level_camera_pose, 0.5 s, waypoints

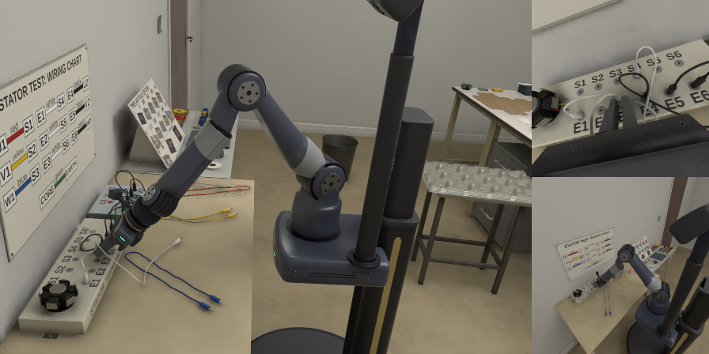R -376 720 1042, -71 71 0, -1 -1 100, 9. Base. Camera 794, 3 42 91, 100 -7 0
R406680511429571500499499600009 B500500500

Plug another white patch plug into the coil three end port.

R406684511429570500498498600000
